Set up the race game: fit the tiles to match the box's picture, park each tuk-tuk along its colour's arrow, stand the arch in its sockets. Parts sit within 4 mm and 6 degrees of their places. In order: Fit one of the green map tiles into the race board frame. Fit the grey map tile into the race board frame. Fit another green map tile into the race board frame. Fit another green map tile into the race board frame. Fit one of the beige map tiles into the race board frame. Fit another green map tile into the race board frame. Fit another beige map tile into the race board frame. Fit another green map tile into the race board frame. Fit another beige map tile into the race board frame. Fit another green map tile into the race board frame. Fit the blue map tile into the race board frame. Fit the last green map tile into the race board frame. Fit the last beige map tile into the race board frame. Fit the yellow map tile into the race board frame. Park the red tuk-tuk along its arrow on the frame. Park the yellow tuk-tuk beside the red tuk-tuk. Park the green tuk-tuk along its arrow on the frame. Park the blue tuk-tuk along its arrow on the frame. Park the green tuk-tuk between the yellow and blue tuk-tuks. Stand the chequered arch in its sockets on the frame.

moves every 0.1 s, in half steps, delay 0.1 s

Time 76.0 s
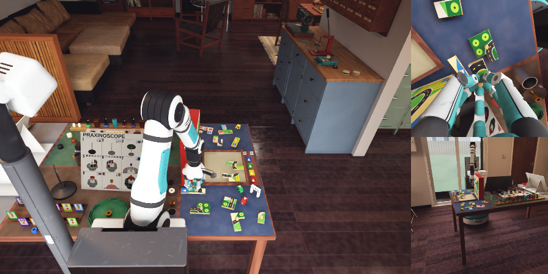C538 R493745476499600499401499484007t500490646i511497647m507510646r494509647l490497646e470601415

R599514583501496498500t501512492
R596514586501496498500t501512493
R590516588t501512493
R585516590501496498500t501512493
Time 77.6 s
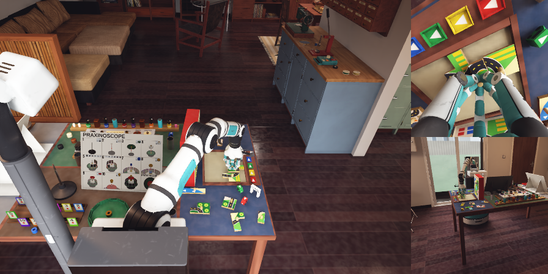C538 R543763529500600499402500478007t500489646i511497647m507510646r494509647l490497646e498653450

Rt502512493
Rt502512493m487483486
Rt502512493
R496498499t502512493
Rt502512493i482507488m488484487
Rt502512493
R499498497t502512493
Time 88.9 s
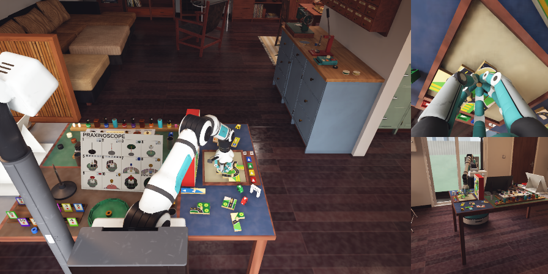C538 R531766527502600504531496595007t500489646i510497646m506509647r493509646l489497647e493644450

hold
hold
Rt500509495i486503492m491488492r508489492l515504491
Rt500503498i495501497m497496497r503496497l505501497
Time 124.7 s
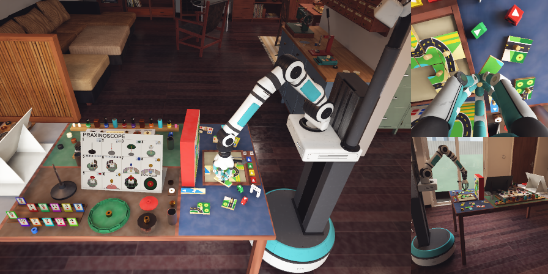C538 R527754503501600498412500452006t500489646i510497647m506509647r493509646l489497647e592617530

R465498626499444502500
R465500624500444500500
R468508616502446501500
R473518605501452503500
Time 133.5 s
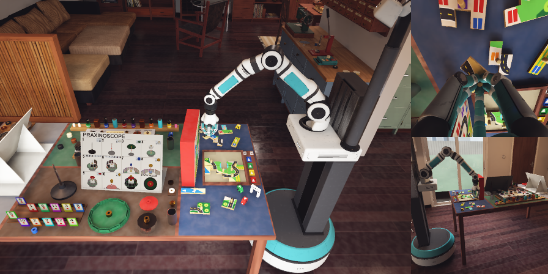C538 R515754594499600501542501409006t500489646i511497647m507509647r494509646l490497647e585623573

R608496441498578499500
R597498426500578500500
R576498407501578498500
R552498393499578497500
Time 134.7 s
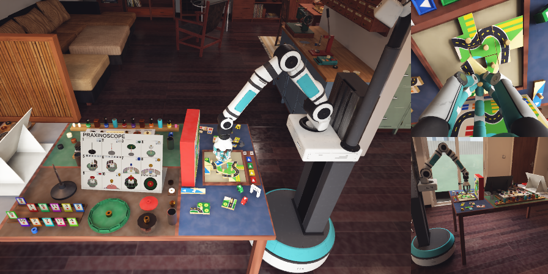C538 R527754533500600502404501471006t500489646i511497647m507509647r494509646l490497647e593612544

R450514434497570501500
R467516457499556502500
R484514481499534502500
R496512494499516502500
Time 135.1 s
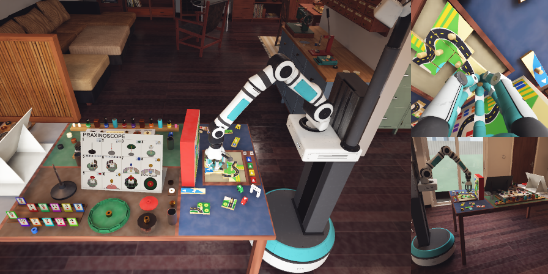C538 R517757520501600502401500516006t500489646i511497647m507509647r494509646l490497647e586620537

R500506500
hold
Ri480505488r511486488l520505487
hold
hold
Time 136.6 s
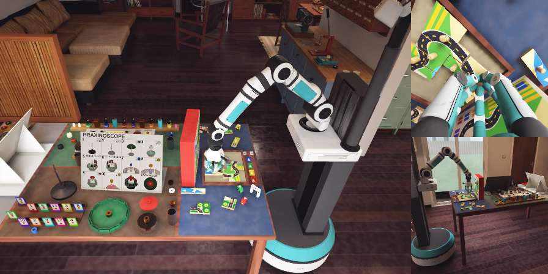C538 R517760520500600501402500518006t500489646i511496647m507509647r494509646l490497647e585622537

R501522503
R501522503
R503518503
R502510505
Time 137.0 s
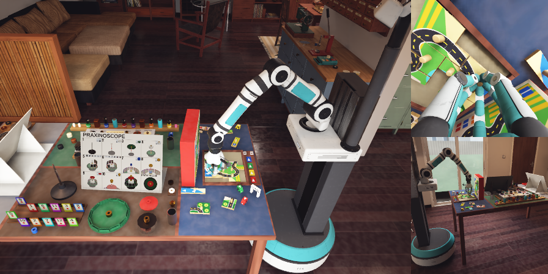C538 R517765520500600501402500518006t500489646i511496647m507509647r494509646l490497647e582625536

R502504505
R503502503i480506487m489483488l521504487
R504502501
hold
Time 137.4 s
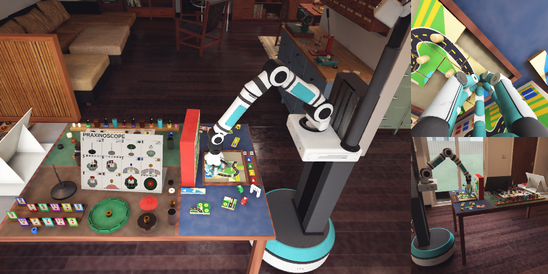C538 R517766521500600500402500518006t500489646i511496647m507509647r494509646l490497647e582626536

hold
R502494501
R502488501
R501484503
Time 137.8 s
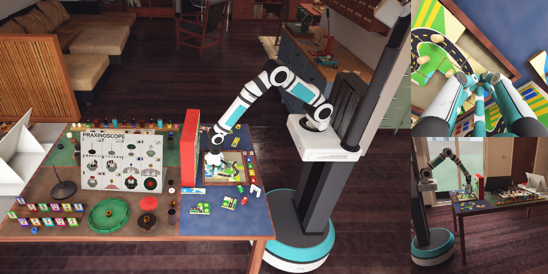C538 R517766521500600500402500518006t500489646i511496647m507509647r494509646l490497647e582626536

R501482503
R501486503
hold
hold
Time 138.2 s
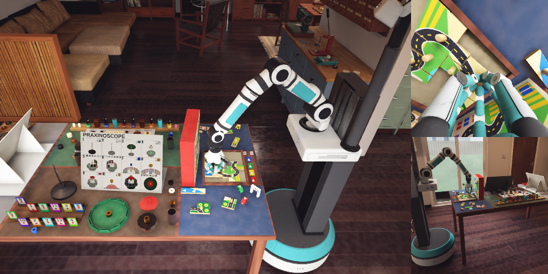C538 R517763521500600500402499518006t500489646i511496647m507509647r494509646l490497647e583624537

hold
R500498500501500496500
R499500497500500494500
R499506497
R500510500501500498500
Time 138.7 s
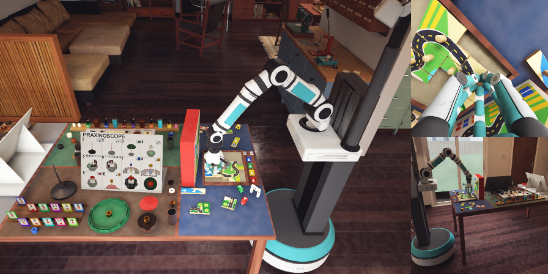C538 R517764520502600501402502518006t500489646i511496647m507509647r494509646l490497647e582625536

R501510503
R502506505
R502502505
R503502503
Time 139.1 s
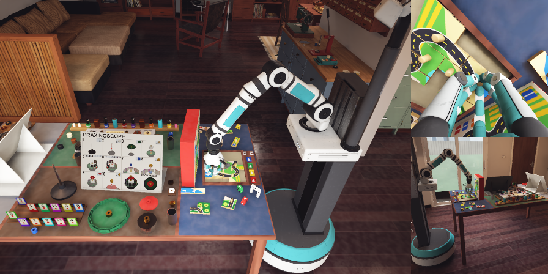C538 R517766521503600501402503518006t500489646i511496647m507509647r494509646l490497647e581627536

R501502503
R501502503
hold
hold
R502494501
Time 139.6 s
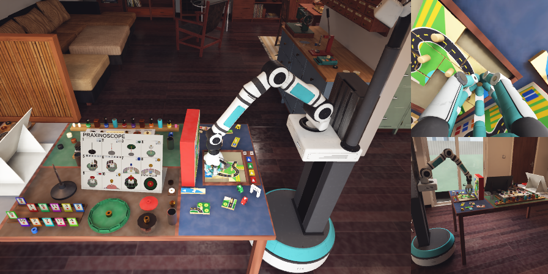C538 R517766521503600501402503518006t500489647i511496647m507509647r494509646l490497647e581627536

R502488501
R501484503
R501482503
hold
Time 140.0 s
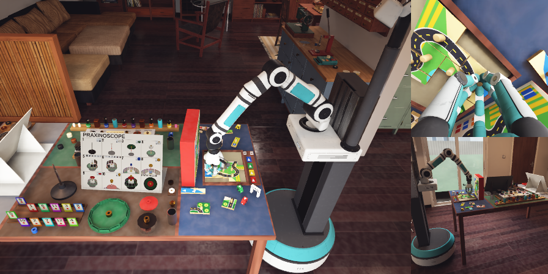C538 R517765521503600501402503518006t500489647i511496647m507509647r494509646l490497647e581626536

R502494501
R502496501
hold
hold
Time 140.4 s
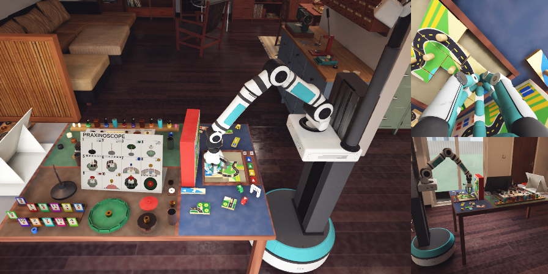C538 R516763521503600501402503518006t500489647i511496647m507509647r494509646l490497647e582626536

hold
R502500501
R503500499
R503506499
R502512501
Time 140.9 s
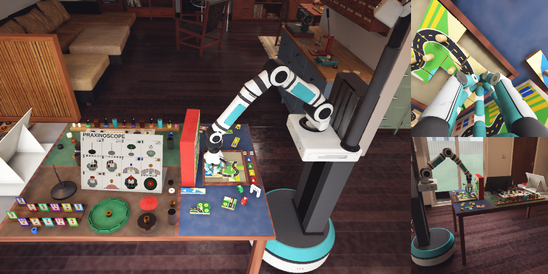C538 R517764520503600501402503518006t500489647i511496647m507509647r494509646l490497647e582626536

R501512503
R500506504
R502502505
R502502505
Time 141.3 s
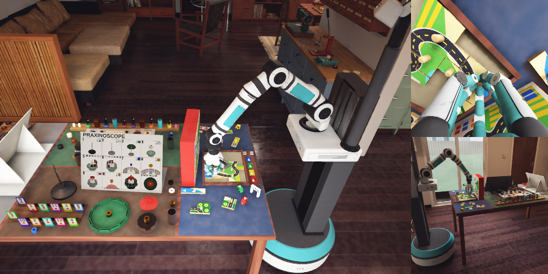C538 R517766520503600501402503518006t500489647i511496647m507509647r494509646l490497647e581627536

hold
R502502501
hold
Rm490484489
hold
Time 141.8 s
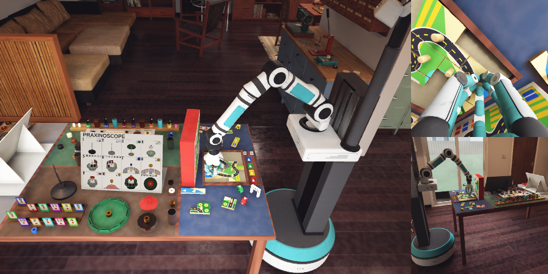C538 R517766521503600501402502518006t500489647i511496647m507509647r494509646l490497648e581627536

hold
R502498501
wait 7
Rt500510494i486504491m493489492r508490492l515503491
Rt500503499i496501498m498497498r502497498l505501498
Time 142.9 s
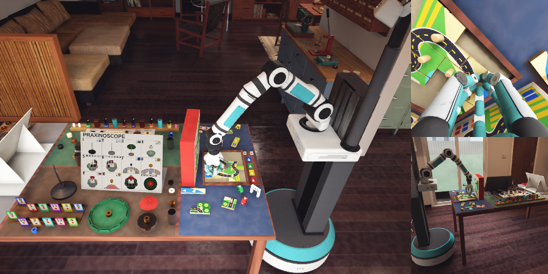C538 R517766521503600501402503518006t500489647i511496647m507509647r494509646l490497648e581627536

Rt500499500i501500500m500501500r500501500l499500500
hold
Rt500499499m500500499r500500499
Ri501500499m501500499r500500499l500500499
Rt500497499i503499499m502502499r498502499l497499499
Rt500496500i504499500m502503500r498503500
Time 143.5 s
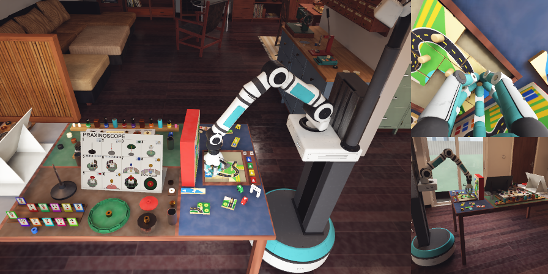C538 R517766521503600501402503518011t500486647i513496647m508511647r492510646l488496648e581627536

Rt500498500r498502500l497499500
Rl497499500
R501494503t500501500i501500500
R501482503
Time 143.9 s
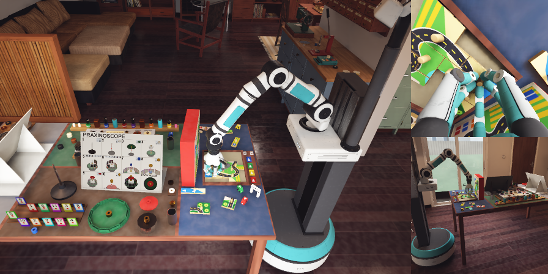C538 R517766521503600501402503518017t500483646i516495647m510513647r491513646l485495647e581627536

R503468499502504501500l500499500
R508454486502510501500i499500500r500500501l501500500
R515450465500522500500t500497501i502499500m501502500r499502501l499499500
R521460435499544502500m502502500r498503501l498499500
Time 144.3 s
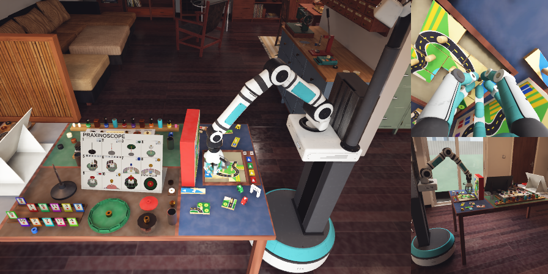C538 R517761519503600502402502522017t500484646i516495647m510513647r490513646l484494647e583624536

R522474410501564503500t500497500
R515488394502572501500r499502500l498500500
R503494392499576502500
R489498395499578502500
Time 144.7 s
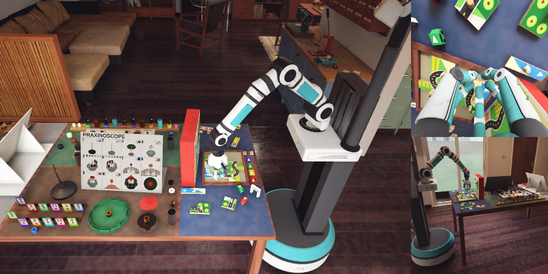C538 R520755502502600502419501559022t500481647i518494647m511515647r489516647l482494647e588622528

R475498398499578502500
R460498403499578502500
R447498409499578504500
R436502420499578504500
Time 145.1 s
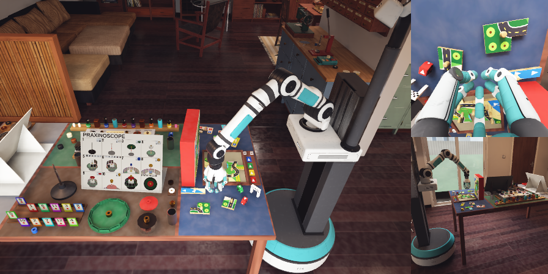C538 R515755479502600501464499593023t500481647i518494647m512515647r489516647l481494647e585630518

R438506431499574504500
R451514454497562501500
R470518473497544501500
R486518491499524502500
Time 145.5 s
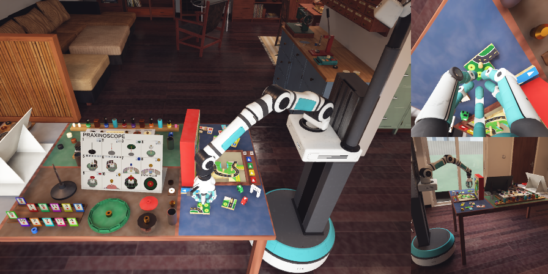C538 R502757465501600500515499599023t500481647i518494647m512515647r489516647l481494647e579646511

R498512499
hold
hold
hold
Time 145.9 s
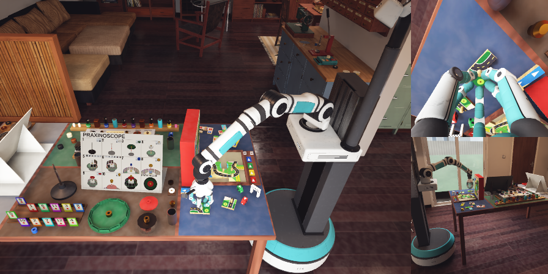C538 R500760463500600500526500597023t500481647i518494647m512515647r489516647l481494647e578650510

R501508503
R502520501
R502532501
R502532501t500502500i498501500m498498500r501498500l502501500
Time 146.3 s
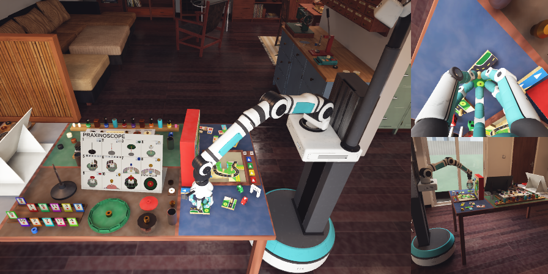C538 R500763463500600500525500597023t500481647i518494647m512515647r489516647l481494647e578652510

R501526503t500505500i494502500m496495500r503495500l505502500
R501514503t500505500l506502500
R501506503t500505500i494502499m496495499r504495499l506502499
Rt500505500i494502499m496495499r504495499l506502499
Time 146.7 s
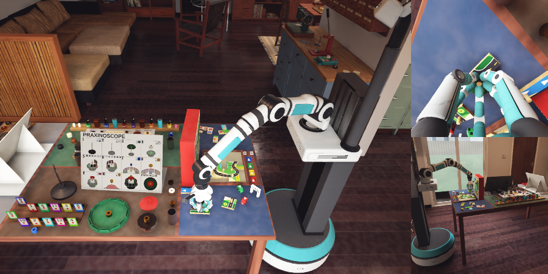C538 R500768463500600500525500597013t500485647i513496647m508511647r491512647l486496647e577656509

Rt500505500i494502500m496495500r503496500l506502500
Rt500501499i498501499m498498499r501499499l502500499
Rt500506496i491503494m494492494r505493494l509502494
Rt500511493i485505489m491487489r509487490l516505489
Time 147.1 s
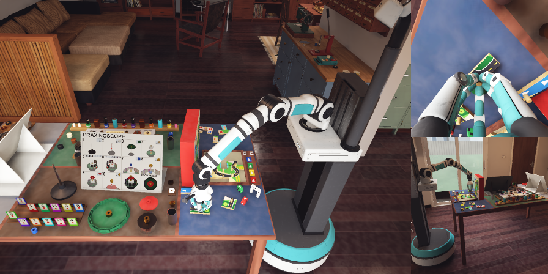C538 R500768463500600500525500597009t500487647i511496648m507510648r492510647l488496648e576656509

R502496501t500513492i482506487m489484487r511485488l519506487
R504482501m489485488
R504464506i483505489l518506488
R512446520497498501500
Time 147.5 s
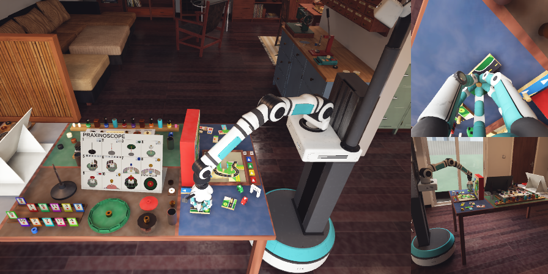C538 R500767463500600500525500597006t500489646i510497646m506508646r493509646l489496646e577655509

R524438539500492500500
R540444569500476500500
R550460594500460500500
R551476612500450500500
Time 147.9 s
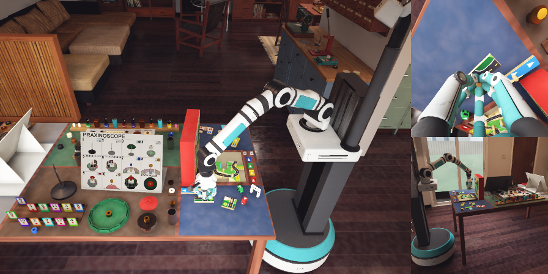C538 R506756474500600500513500599006t500489646i510497646m506508646r493509646l489496646e581640514

R549488617500444500500
R542494621500442500500
R535496622502442501500
R527498624502442501500
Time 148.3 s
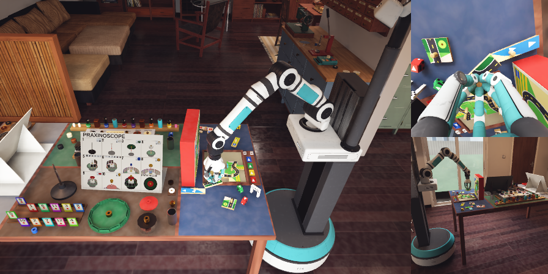C538 R516753498499600499473501596006t500489646i510497646m506508646r493509646l489496646e587624526

R523498624502442501500
R513498627502442501500
R505498626502442501500
R497498625502442501500
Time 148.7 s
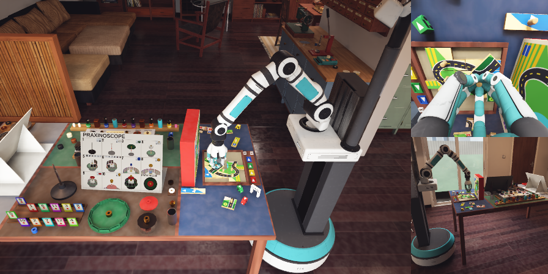C538 R520753525499600499436500577006t500489646i510497646m506508646r493509646l489496646e589617538

R491498625501442503500
R483500622501442503500
R481504612502444501500
R483514583502450501500
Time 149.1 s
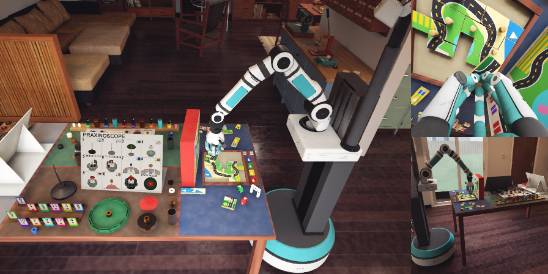C538 R517754551498600499410498544006t500489646i510497646m506508646r493509646l489496646e589616551

R488520553502458501500
R494518526502474501500
R499512508502490501500
R502506501
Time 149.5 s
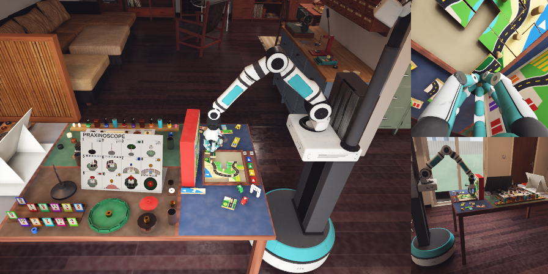C538 R515758561498600499402498520006t500489646i510497646m506508646r493509646l489496646e585620557

Rm490485488r510487490l518507488
hold
hold
R503502499500496500500
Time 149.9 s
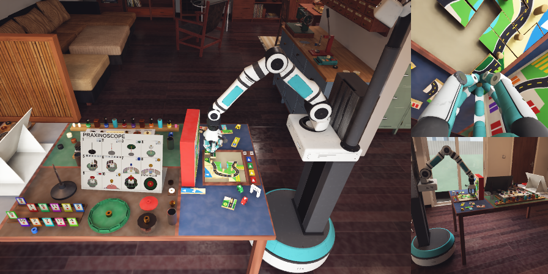C538 R515758561498600499402498520006t500489646i510497646m506508646r493509646l489497646e585620557

R501508498500494500500
R500516500
R499522502500498500500
R501524503
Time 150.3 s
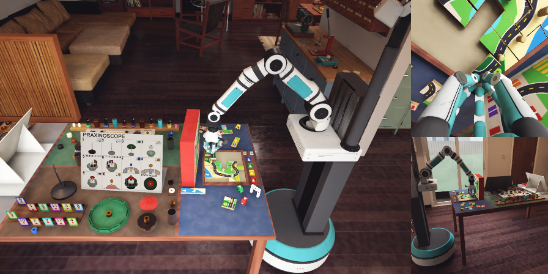C538 R515761560498600499401498517006t500489646i510497646m506508646r493509646l489497646e584621557

R502524501
R502516501
R500510500
R500504500
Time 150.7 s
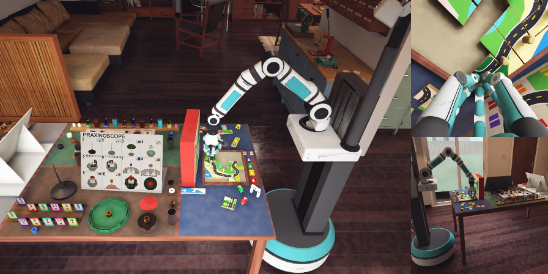C538 R515766560498600499401498517006t500489646i510497646m506508646r493509646l489497646e581624557

R500502500
R501502503
R501502503
hold
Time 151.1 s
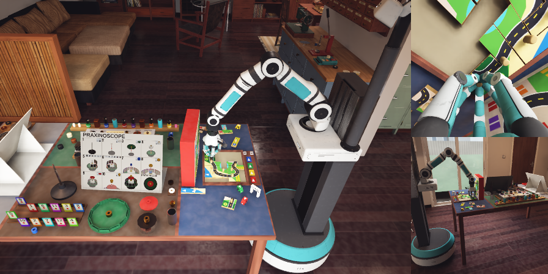C538 R514767560498600499401498517006t500489646i510497646m506509646r493509646l489497646e581625557

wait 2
R502498501
hold
R501500503t500508495i487503492m492488491r507490493l514505491
Rt500503499i495501498m497496498r502496498l505502498
Rt500499500i501500500m500501500r500501500l499500500
Rr500501500
Rm500500499r500501499
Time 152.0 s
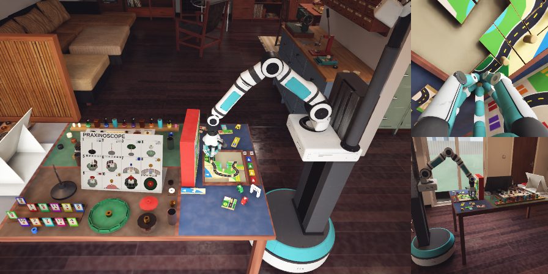C538 R514767560498600499401498517009t500487647i512496647m507510647r493510646l488496647e580625557

Rt500499499i501500499m500501499r499501499l499500499
Rt500498500i502499500m501502500r499502500l498499500
Rt500498500i502499500m501502500r499502500l497499500
R502496501t500498500r499500500
R504484501t500498500m501501500
R503470503t500499500i502500500m501501500
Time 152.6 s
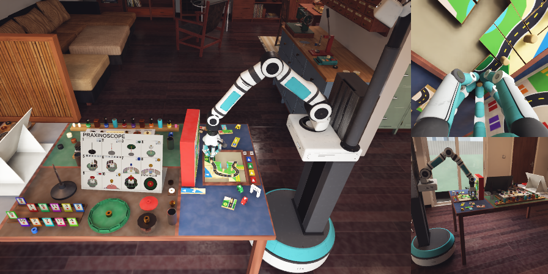C538 R514766560498600499401498517014t500485646i514495646m508512647r491512646l485495646e580625557

R505454515500498500500r500501500
R509448531500492500500t500498500i503499500m502503500r499503500l498499500
R517456562500482500500t500497501i504499500m502503500r498504501l497499500
R523472590501474498500i503499500m502503500
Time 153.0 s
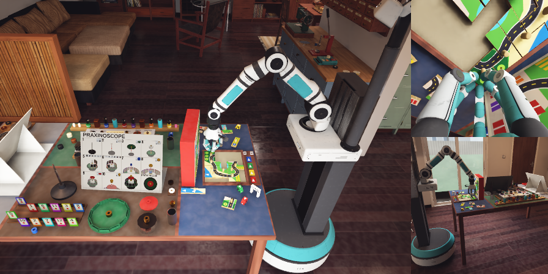C538 R515757565498600499401498513018t500483646i516495646m510514646r491513646l484495646e585620558

R527488609501470498500
R527496613501468498500t500499500
R529502610501466498500
R527506598503468499500
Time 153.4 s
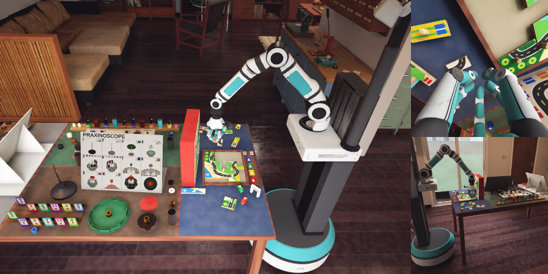C538 R521755587499600499401499490023t500481647i518494646m511516646r489516647l482494646e589618568

R518514569503474499500
R510520540503480499500
R506518517
R505514504500496500500
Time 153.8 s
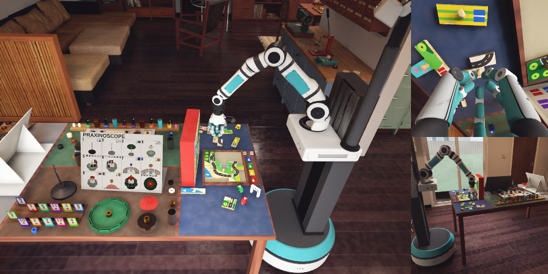C538 R525759600500600500404500472023t500481647i518494646m511516646r489516647l482494646e589620576

hold
R500500500
hold
hold
hold
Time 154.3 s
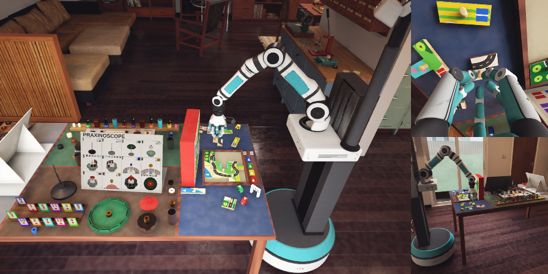C538 R525760600500600500404500472023t500481647i518494646m511516646r489516647l482494646e588621576

hold
R503498499
hold
R501498498
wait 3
R503510499
R503522499502500501500
